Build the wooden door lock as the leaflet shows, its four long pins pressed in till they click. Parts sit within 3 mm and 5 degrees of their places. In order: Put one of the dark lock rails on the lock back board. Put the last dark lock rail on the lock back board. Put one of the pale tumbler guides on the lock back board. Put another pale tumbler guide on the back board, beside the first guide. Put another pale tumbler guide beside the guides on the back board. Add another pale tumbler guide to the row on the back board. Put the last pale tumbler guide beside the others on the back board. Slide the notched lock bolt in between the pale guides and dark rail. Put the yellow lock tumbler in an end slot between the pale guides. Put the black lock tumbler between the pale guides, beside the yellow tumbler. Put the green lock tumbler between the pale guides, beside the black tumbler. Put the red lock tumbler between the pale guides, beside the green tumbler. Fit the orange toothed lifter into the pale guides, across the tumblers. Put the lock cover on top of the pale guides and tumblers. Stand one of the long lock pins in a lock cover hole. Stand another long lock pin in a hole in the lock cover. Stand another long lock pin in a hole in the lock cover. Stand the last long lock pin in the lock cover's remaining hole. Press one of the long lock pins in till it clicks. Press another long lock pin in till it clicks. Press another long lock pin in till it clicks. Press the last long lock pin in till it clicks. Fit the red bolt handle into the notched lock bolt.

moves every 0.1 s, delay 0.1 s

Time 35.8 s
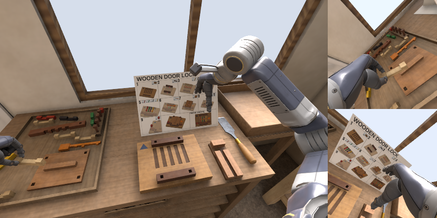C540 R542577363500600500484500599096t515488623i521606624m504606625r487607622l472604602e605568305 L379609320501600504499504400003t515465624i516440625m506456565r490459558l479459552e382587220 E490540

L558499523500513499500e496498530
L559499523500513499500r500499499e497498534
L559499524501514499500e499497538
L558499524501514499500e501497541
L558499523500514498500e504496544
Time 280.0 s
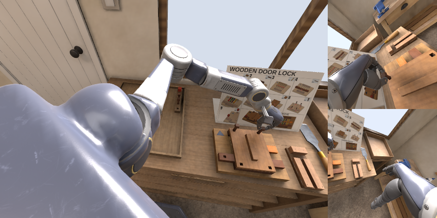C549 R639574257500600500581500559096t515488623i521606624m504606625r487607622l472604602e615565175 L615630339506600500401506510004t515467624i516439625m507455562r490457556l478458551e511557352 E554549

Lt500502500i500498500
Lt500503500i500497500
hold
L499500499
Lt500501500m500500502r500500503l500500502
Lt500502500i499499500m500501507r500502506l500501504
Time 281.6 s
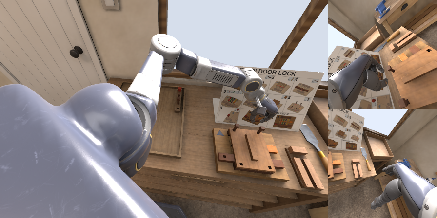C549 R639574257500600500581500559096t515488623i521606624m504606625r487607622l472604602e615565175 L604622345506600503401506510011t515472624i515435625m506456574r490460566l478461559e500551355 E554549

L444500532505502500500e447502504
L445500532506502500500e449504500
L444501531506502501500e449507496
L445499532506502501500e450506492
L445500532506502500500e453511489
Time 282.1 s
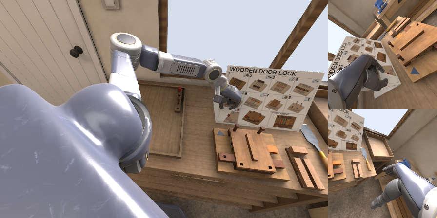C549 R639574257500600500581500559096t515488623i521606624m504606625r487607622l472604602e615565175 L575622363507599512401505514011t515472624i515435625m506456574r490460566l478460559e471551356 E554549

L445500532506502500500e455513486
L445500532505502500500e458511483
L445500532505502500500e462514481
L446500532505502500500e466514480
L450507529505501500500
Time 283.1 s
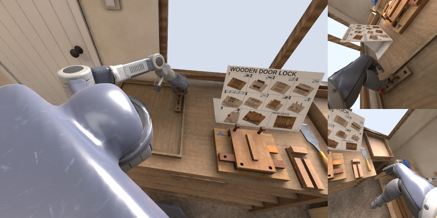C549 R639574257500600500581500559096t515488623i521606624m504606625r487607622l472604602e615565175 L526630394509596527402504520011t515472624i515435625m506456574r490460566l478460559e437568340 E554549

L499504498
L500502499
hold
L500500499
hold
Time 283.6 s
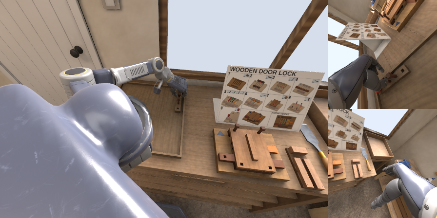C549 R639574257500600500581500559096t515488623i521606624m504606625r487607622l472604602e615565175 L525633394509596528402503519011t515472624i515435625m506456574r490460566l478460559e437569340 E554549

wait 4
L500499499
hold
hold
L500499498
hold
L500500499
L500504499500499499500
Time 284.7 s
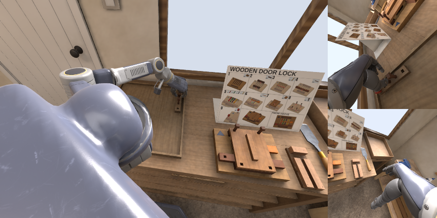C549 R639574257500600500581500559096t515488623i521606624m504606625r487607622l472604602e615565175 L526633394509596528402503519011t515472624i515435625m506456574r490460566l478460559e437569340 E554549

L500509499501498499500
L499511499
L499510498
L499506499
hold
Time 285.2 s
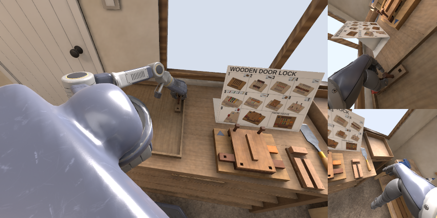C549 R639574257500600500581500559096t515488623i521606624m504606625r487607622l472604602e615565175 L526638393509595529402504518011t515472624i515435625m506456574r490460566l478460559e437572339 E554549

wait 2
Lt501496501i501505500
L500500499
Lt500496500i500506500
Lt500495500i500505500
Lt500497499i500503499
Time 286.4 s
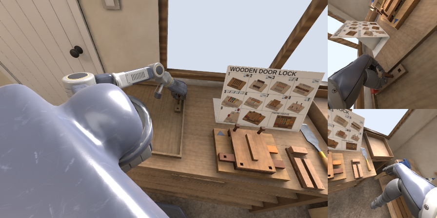C549 R639574257500600500581500559096t515488623i521606624m504606625r487607622l472604602e615565175 L526638394509595529402504518004t515467624i516440625m506456572r490460563l479460557e437573340 E554549

L500481498m500500497l501499498
L503470494500503500500m500500497r500500497l500499498
L509463488500507500500
L519464476500511500500m500500497r500499497l500500498e505482507
L530471465500514500500e510484510
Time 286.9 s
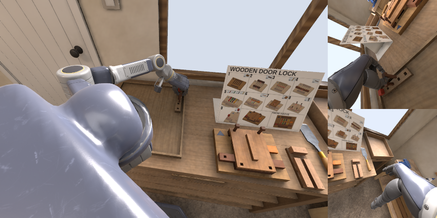C549 R639574257500600500581500559096t515488623i521606624m504606625r487607622l472604602e615565175 L528626391510595528403504522004t515467624i516440626m506456568r490460560l479459554e436566340 E554549

L537480458500518500500m500500497r500499498l500499498e516490513
L540489454500520500500e521496515
L540495452500522500500m500499498r499499498e528502517
L540498452500523499500e534504518
L541499453499524499500e538504518
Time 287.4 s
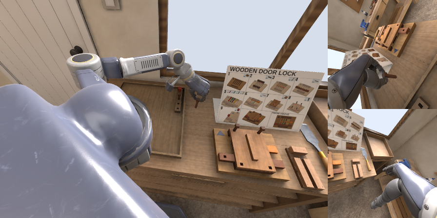C549 R639574257500600500581500559096t515488623i521606624m504606625r487607622l472604602e615565175 L548617369519595524416503554004t515467624i516440626m506456564r490459557l478459552e446561347 E554549

L541499453500525500500e546506518
L541499453500526500500e548508515
L541500453500526499500e554507512
L541499453500526499500e557505508
L540500453500525500500e561503504
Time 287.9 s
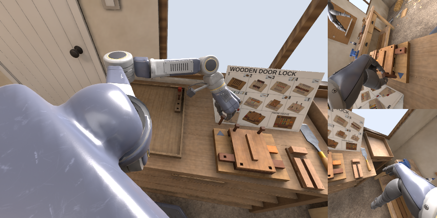C549 R639574257500600500581500559096t515488623i521606624m504606625r487607622l472604602e615565175 L571617343528595512451504587005t515467624i516440626m506455564r490458556l478458552e470564356 E554549

L540500453500524500500e565504498
L541499453500523499500e566504492
L542499453500521499500e565501486
L541499454500518499500e564501480
L538500456500515500500e559501475
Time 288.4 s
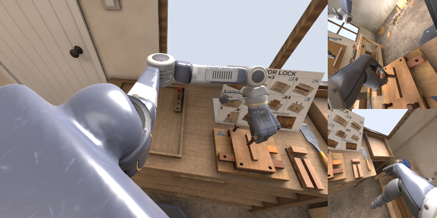C549 R639574257500600500581500558096t515488623i521606624m504606625r487607622l472604602e615565175 L594617317530595498493504600005t515467624i516440626m506455564r490458556l478458552e504565353 E554549

L533503461500513500500e550501473
L522509473500509499500e536504478
L512514485500505499500
L504513494
L499508499
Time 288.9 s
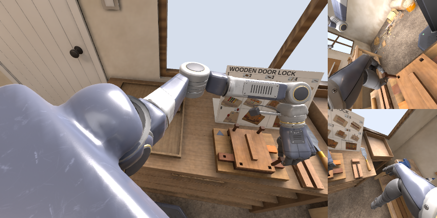C549 R639574257500600500581500558096t515488623i521606624m504606625r487607622l472604602e614565175 L609621299529595492515504599005t515467624i516440626m506455564r490458556l478458552e526567342 E554549

L498504501
L499502500
hold
hold
hold
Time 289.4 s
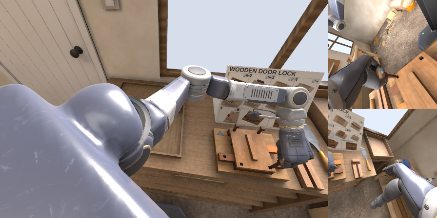C549 R639574257500600500581500559096t515488623i521606624m504606625r487607622l472604602e615565175 L610623299530595492515504599005t515467624i516440626m506455564r490458556l478458552e527568341 E554549

hold
hold
L498499500
L497500501
Lt502489497i501511496m500500499r500499500l500500499
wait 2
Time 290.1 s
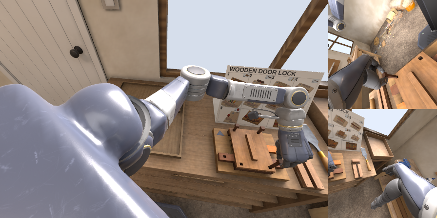C549 R639574257500600500581500559096t515488623i521606624m504606625r487607622l472604602e615565175 L609624299530595492515504599005t515467624i516440626m506455563r490458556l478458551e526569341 E554549

hold
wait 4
L498501500501501500500
L498504500501502501500
L498506500
L499507499
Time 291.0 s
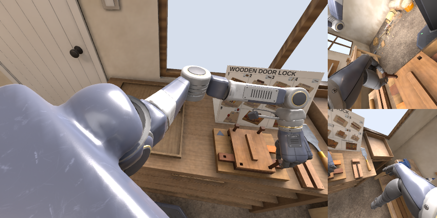C549 R639574257500600500581500559096t515488623i521606624m504606625r487607622l472604602e615565175 L609624299529595492516503599005t516467624i516441625m506455563r490457556l478458551e527569341 E554549

L499507500
L499507500
L498506500
L498505500
L498503500
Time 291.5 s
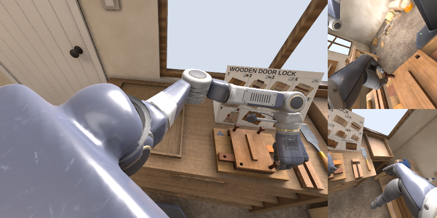C549 R639574257500600500581500559096t515488623i521606624m504606625r487607622l472604602e615565175 L609629299529595492516503599005t516467624i516441625m506455563r490457556l478458551e527571340 E554549

L499501500
hold
hold
Lt500492498i501508497
L498500500t500497499i500503499
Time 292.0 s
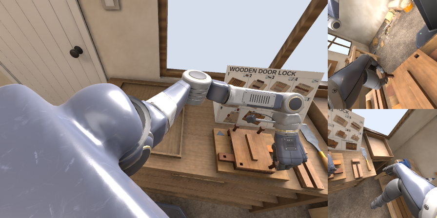C549 R639574257500600500581500559096t515488623i521606624m504606625r487607622l472604602e615565175 L609630299529595492516503599005t516467624i516441625m506455563r490457556l478458551e527572340 E554549

Lt500501500i500499500
Lt501502500i500498500
L499500500t501503500i500497500
Lt500504500i499496500
Lm500500501
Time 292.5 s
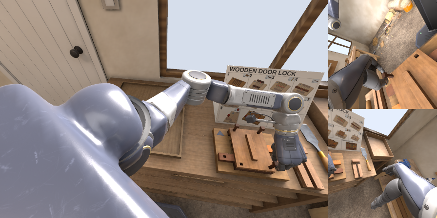C549 R639574257500600500581500559096t515488623i521606624m504606625r487607622l472604602e615565175 L609630299529595492516503599009t516470625i516438625m506455563r490457556l478458551e527572340 E554549

Lt500501500m500500502r500502504l500501501
Li500499500m500501507r500501504l501502505
L498498500t499500500m500501504r500502507
L498495500m500501507l501502504
L499489500m500500505r500501505l500501505e502492501
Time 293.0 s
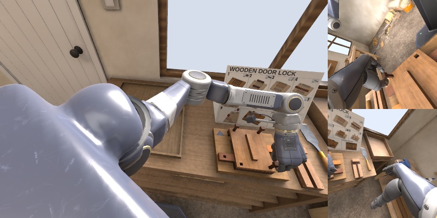C549 R639574257500600500581500559096t515488623i521606624m504606625r487607622l472604602e615565175 L609630299529595492516503599012t515472625i515434626m507456568r490459562l479461555e527572340 E554549

L497484502500499500500m500500505r500500502e498489504
L490480511500496500500r500500502e489488511
L481480522500493501500m500500502
L470487535500489502500r500500501
L463494544500485503500e453498524
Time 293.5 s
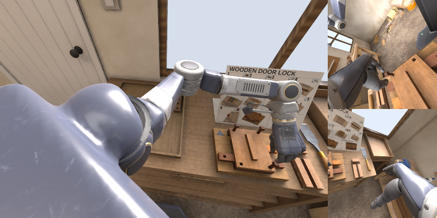C549 R639574257500600500581500559096t515488623i521606624m504606625r487607622l472604602e614565175 L603621306528596495509503600012t515473625i515434626m507456574r490460566l478461559e522566345 E554549

L460498549499482503500e447496522
L459499550499480504500
L459499549499478504500
L460499549499476504500e449496508
L460500550498475504500e452493504
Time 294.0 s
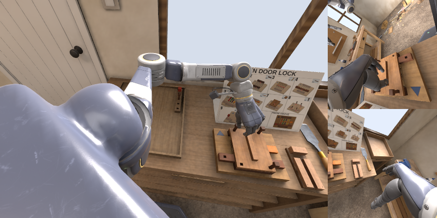C549 R639574257500600500581500559096t515488623i521606624m504606625r487607622l472604602e615565175 L582620333523597503471504596012t515473625i515434626m507456574r490460566l478461559e493566356 E554549

L460500550497475505500e455495500
L460499549497474504500e456499496
L460499549497474504500e460498494
L460499550497474503500e465496493
L460500550497474503500e469496492
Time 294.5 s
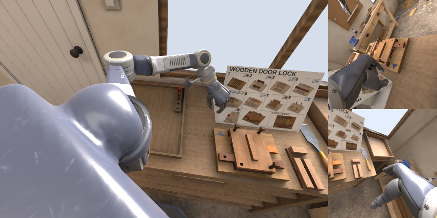C549 R639574257500600500581500559096t515488623i521606624m504606625r487607622l472604602e615565175 L560620361513599506429505570012t515473625i515434626m507456574r490460566l478461559e467563355 E554549

L460499550497476503500e474496492
L460499550497477502500e480499493
L460500550497479501500e485501494
L460503549497481501500e491502496
L464510544497484501500e497505498
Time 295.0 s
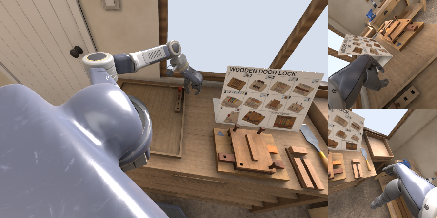C549 R639574257500600500581500559096t515488623i521606624m504606625r487607622l472604602e615565175 L538621389507600503406506533012t515473625i515434626m507456574r490460566l478461559e453563351 E554549

L470516537498487501500e502508500
L480521524499491501500e504511500
L490522511500495500500e504512500
L497515502500498500500
L500508499
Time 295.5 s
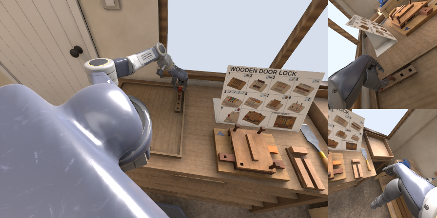C549 R639574257500600500581500559096t515488623i521606624m504606625r487607622l472604602e615565175 L527630403506600501401506514012t515473625i515434626m507456574r490460566l478461559e453567350 E554549

L501503499
L500502499
hold
hold
hold
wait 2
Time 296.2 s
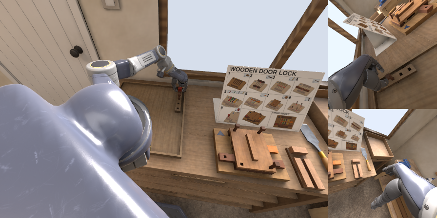C549 R639574257500600500581500559096t515488623i521606624m504606625r487607622l472604602e615565175 L527632404506600501401506514012t515473625i515434626m507456574r490460566l478461559e453568350 E554549

L501499497
hold
hold
hold
L500505498
L500511498499501500500
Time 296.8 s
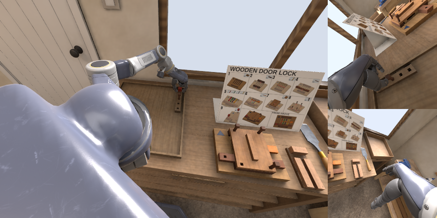C549 R639574257500600500581500559096t515488623i521606624m504606625r487607622l472604602e615565175 L527632403506600501401506514012t515473625i515434626m507456574r490460566l478461559e453568350 E554549

L500512498
L500510499
hold
L500501499
hold
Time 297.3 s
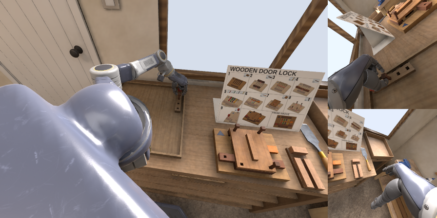C549 R639574257500600500581500559096t515488623i521606624m504606625r487607622l472604602e615565175 L527638403506600500401506515012t515473625i515434626m507456574r490460566l478461559e455572350 E554549

hold
Lt500494500i500506500
L499500499
Li500506500
Lt500497500i500505500
L500499499t501496498i501506498
Lt501491497i502509497m500500497r500500497l501499498
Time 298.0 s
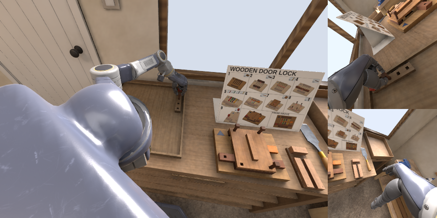C549 R639574257500600500581500559096t515488623i521606624m504606625r487607622l472604602e615565175 L527638403506600500401506515006t515468625i515439626m507456574r490460566l478461559e455572350 E554549

Lt501489496i502510496l501499497
Lt501488497m500500497r500500497
L500494498t501489497i501510497m500500497r500500497l501499497
L500486498m500500497r500500497
L502476495501503500500m500500497l500500498e497487501
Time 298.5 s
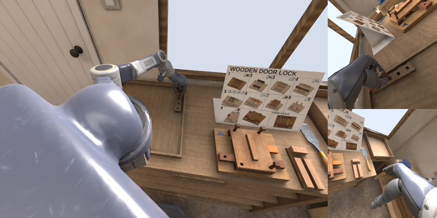C549 R639574257500600500581500559096t515488623i521606624m504606625r487607622l472604602e615565175 L527637403506600500401506515004t515467624i516440625m507456571r490460562l479460556e455572350 E554549

L505469487500507500500m500500497r500500497l500500498e497481502
L512469475500511500500e498483502
L521475461500515500500m500500497r500499497l500499498e499488501
L527483451500519500500e504492503
L529491446499522500500m500500497r500499498l500499498e509496504
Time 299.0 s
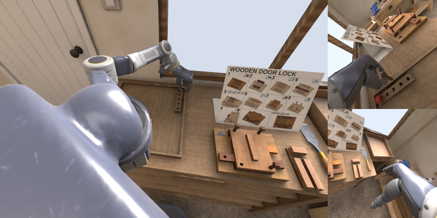C549 R639574257500600500581500559096t515488623i521606624m504606625r487607622l472604602e615565175 L533624393506600500405506531004t515467624i516440626m507456566r490460558l479460553e453564350 E554549

L530496445499524500500e517499507
L530499445500526500500e524500509
L530500445500527500500m500499499r500499499l500499499e528500509
L529499445499528501500e534501509
L529499445499529501500e542501509
